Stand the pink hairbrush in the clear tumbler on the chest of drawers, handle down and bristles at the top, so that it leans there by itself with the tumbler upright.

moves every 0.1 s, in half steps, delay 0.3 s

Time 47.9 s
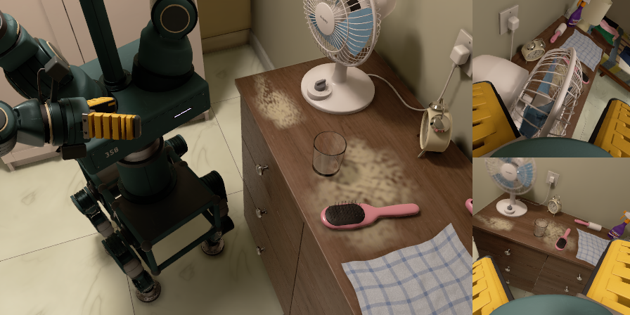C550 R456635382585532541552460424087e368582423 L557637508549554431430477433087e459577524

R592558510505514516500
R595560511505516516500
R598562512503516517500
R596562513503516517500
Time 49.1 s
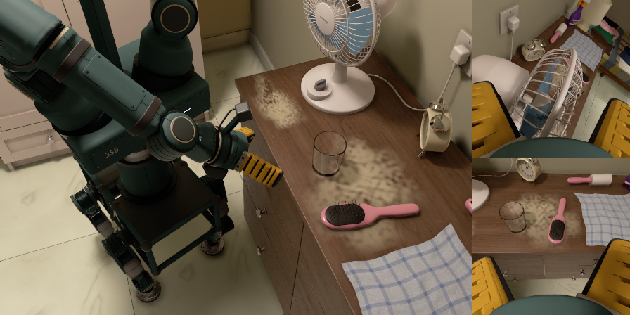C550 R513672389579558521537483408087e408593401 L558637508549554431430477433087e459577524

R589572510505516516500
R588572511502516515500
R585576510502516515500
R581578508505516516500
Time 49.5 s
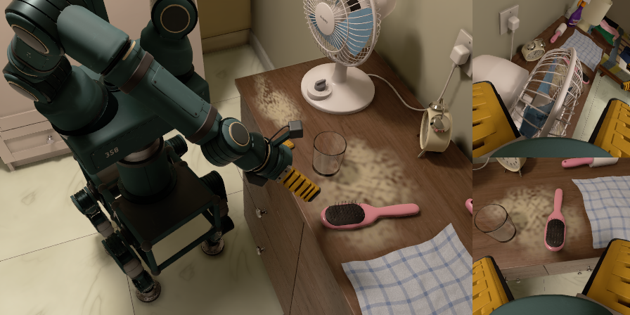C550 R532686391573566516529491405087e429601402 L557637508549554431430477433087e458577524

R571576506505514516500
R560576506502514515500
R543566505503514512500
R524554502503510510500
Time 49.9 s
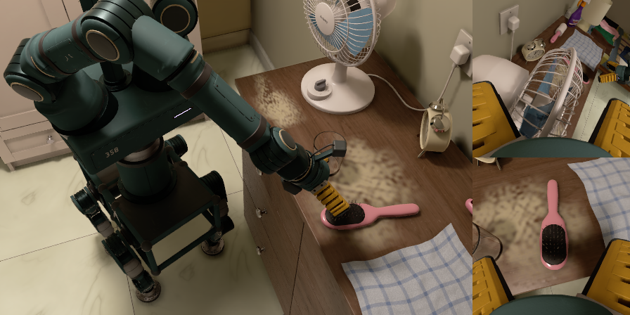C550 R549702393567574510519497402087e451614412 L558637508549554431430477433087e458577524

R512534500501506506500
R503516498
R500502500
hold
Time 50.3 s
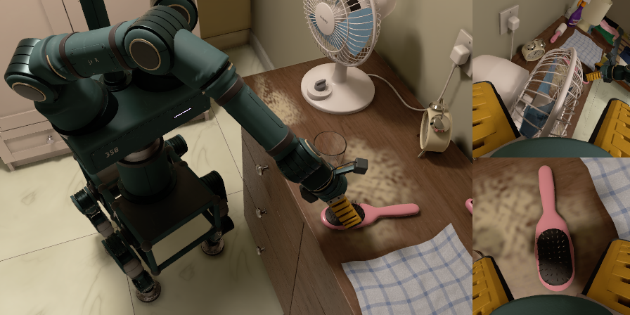C550 R557715394560579507512500401087e464627420 L558637508549554431430477433087e459577524

hold
R505508501
R514520501501502502500
R517536501
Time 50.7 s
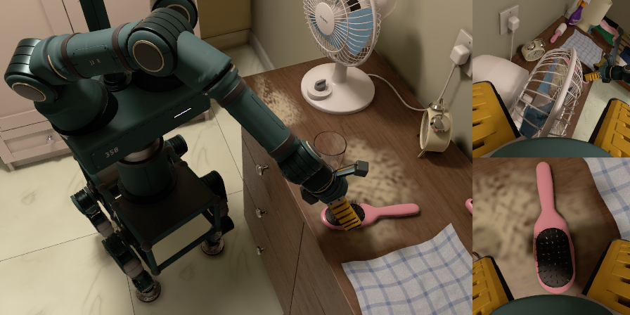C550 R557716394560580507511500401087e465629421 L558637508549554431430477433087e459577524

R514546501
R507550500
R503544501500500500460
R501534502500500500460
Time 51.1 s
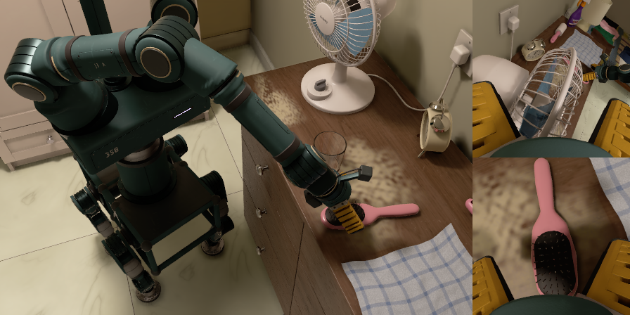C550 R560721394559580507510500401087e468633422 L558637508548554431430477433087e459577524

R501524502500500500460
R500514500
R500506500500500500460
R499502503500500500476
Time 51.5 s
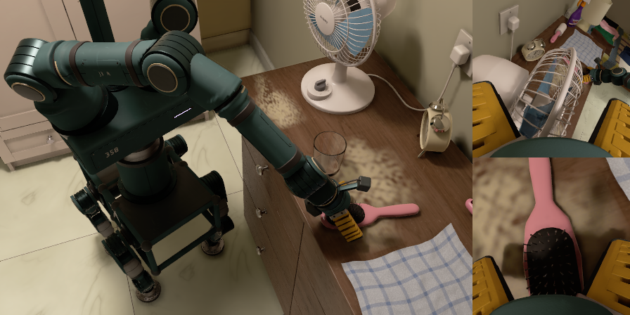C550 R560730394559580506510501401087e470640420 L558637509549554431430477433087e459577524

hold
hold
hold
hold
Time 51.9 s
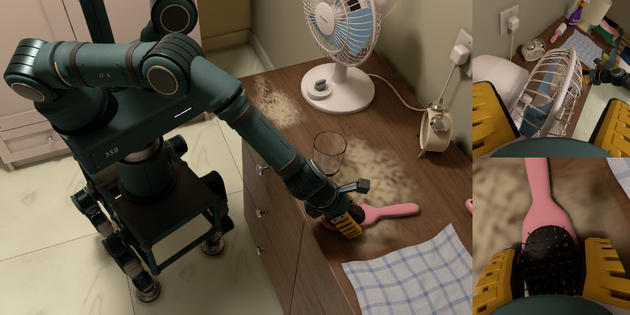C550 R560730394560580506510500400060e470641420 L557637508549554431430477433087e459577524

R501492502
R498478501499500503500
R499460498494494506500
R497454499491486508500
R498450501487478513500
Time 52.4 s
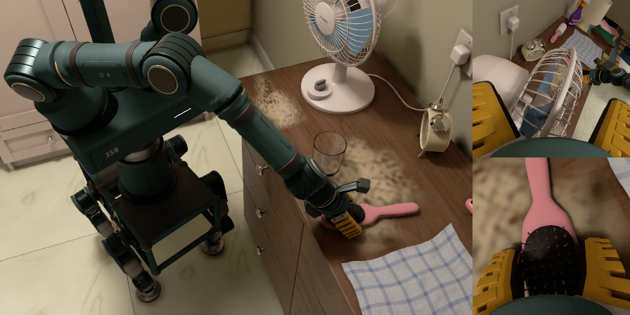C550 R560730394559580506510500400060e470640420 L558637508548554431430477433087e459577524

R498448501483472515500
R499446503481470516500
R498448504482470517500
R496450505482470517500
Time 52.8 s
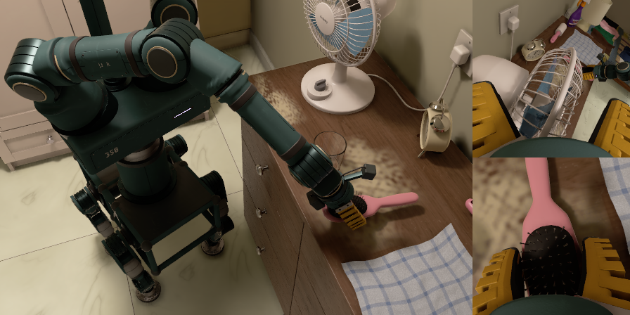C550 R560720394553585506522494403060e470636424 L558637508549554431430477433087e459577524

R497448507481468518500
R497448507481470516500
R495448508481470516500
R494450506482470517500
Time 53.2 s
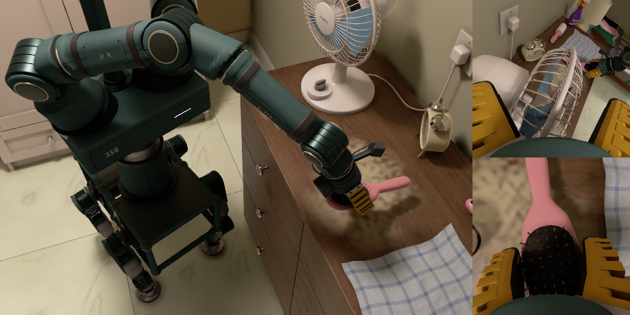C550 R559709395541591505543485411060e470633430 L558637508549554431430477433087e459577524

R495448508481468518500
R493450511482470517500
R491452512481470516500
R491450512481468516500
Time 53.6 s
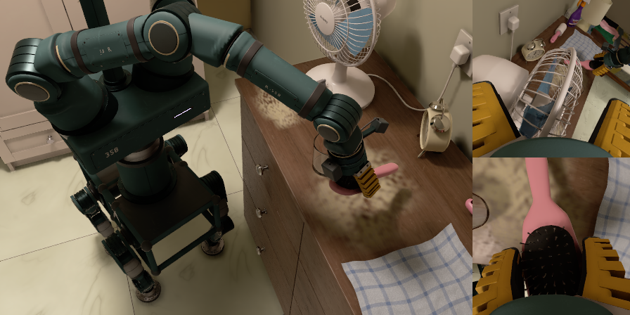C550 R558698396529596500564481426060e470632433 L558637508549554431430477433087e459577524

R489450513482470517500
R488450514482470517500
R487452517482470517500
R485456523481470516500
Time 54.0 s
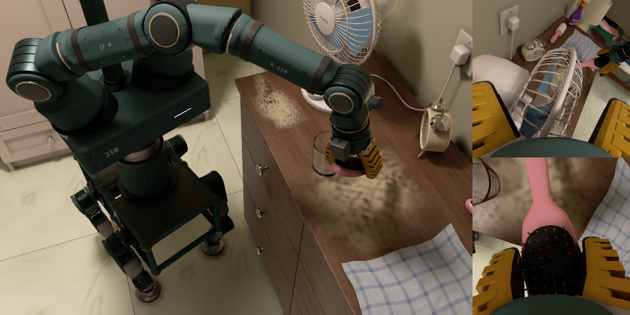C550 R556688399519598492581480445060e470630436 L557637508549554431430477433087e459577524

R484458524480470517500
R483462526481468518500
R482472525482470517500e496486540
R483482519485476514500
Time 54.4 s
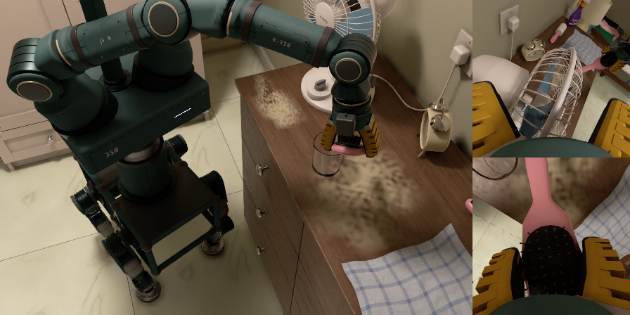C550 R553678403510598482593485467060e470628440 L558637508549554431430477433087e459577524

R487490517490482511500
R492496510494490506500
hold
hold
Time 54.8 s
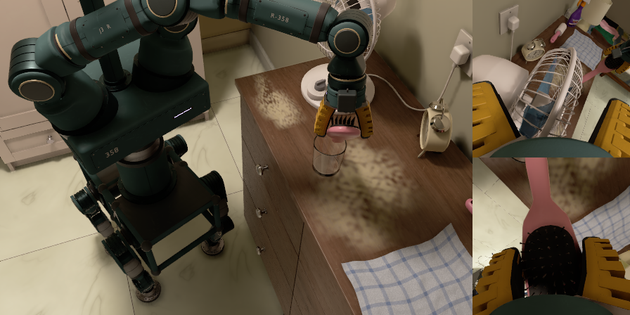C550 R550672407503596472599493487060e468624448 L558637509548554431430477433087e459577524

hold
R501514506
R502528511498500501500
R504542519497500502500
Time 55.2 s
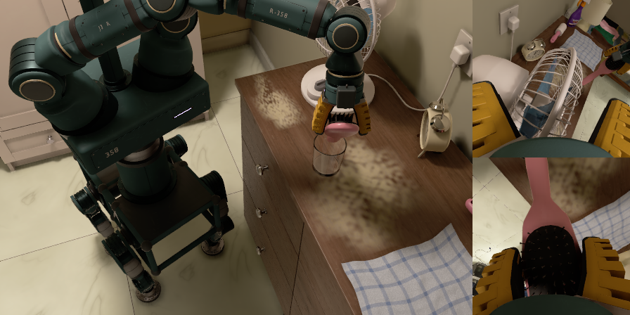C550 R549672408503595470599494490060e468623450 L558637509549554431430477433087e459577524

R503552521497500502500
R504558526496500500500
R503558524496502500500
R503550524497502502500
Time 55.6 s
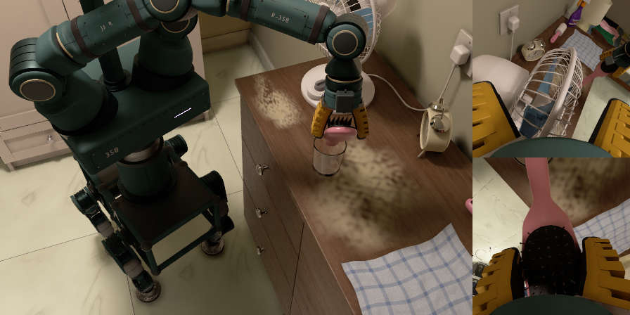C550 R550679411502595469599495490060e469624452 L558637508549554431430477433087e459577524

R502544520497500502500
R502534515
R502526511498500501500
R501516506
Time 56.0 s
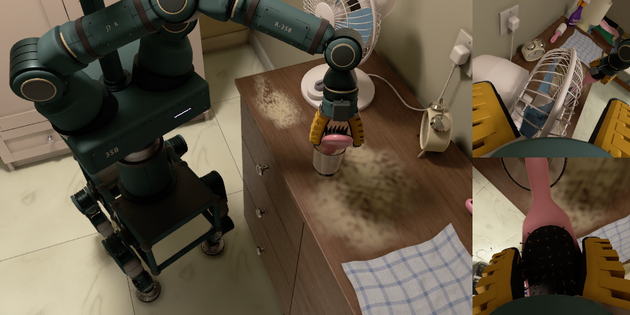C550 R550690416500594466599496489060e470628457 L558637508549554431430477433087e459577524

R500510504
R499506503
hold
R500500500
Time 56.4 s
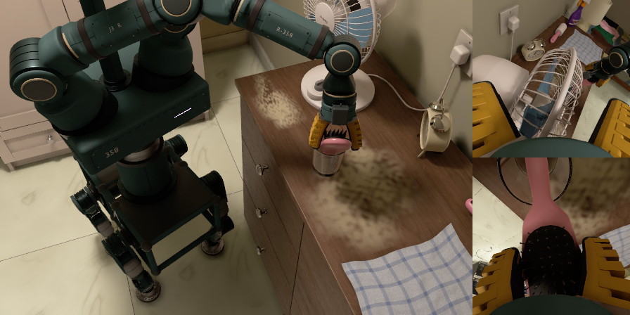C550 R550695418500594465599496490060e471631459 L558637508549554431430477433087e459577524

hold
R500500500500500500528
hold
hold
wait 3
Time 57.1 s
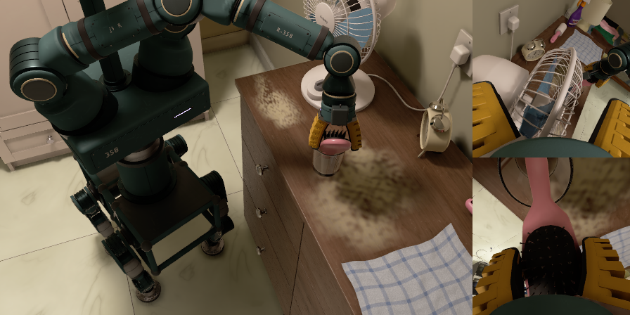C550 R550695418500594465599496490060e472631459 L558637508549554431430477433087e459577524

R500498500
R501486506
R500470516
R501450530
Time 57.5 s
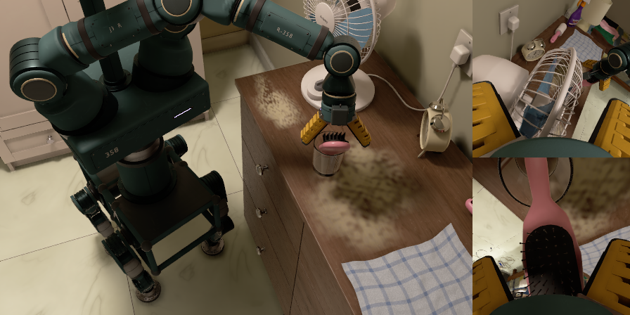C550 R550695418500594465599496490087e472631459 L558637508549554431430477433087e459577524

R503438540
R504430546
R503434547
R503444540
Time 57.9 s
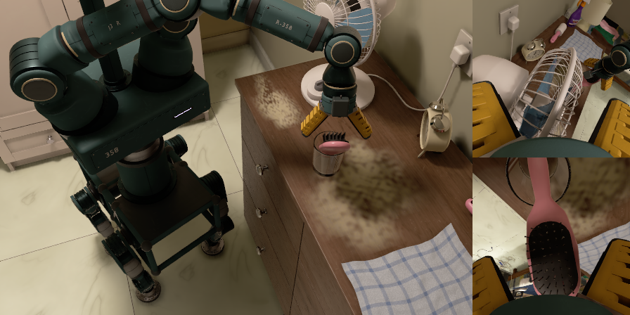C550 R550690421500594465599496490087e470629461 L558637508549554431430477433087e459577524

R502458531
R501478518
hold
hold
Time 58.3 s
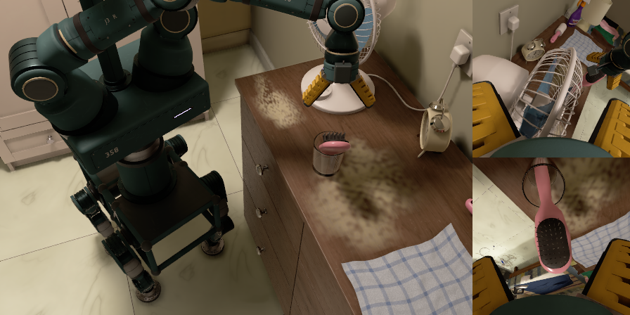C550 R551676430500594465599496490087e468625464 L557637509549554431430477433087e459577524

hold
hold
hold
hold
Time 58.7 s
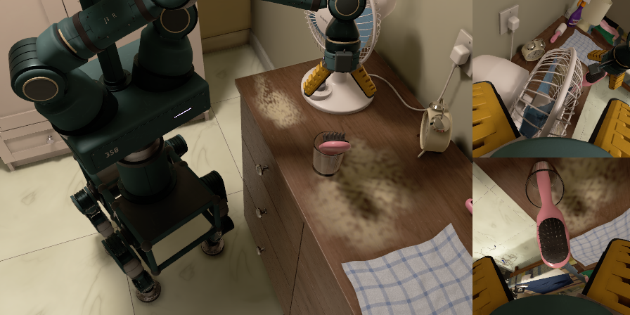C550 R551673433500594465599496490087e468625464 L558637508549554431430477433087e459577524

hold
hold
hold
hold
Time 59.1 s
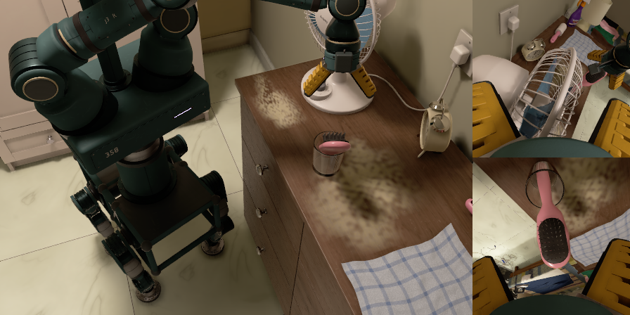C550 R551673433500594465599496490087e468625464 L558637508549554431430477433087e459577524

hold
hold
hold
hold
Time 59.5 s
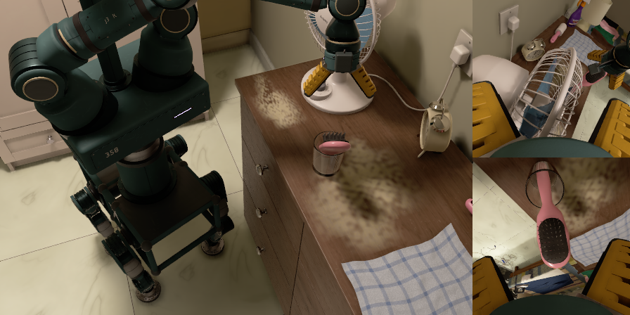C550 R551673433500594465599496490087e468625464 L558637508549554431430477433087e459577524

done
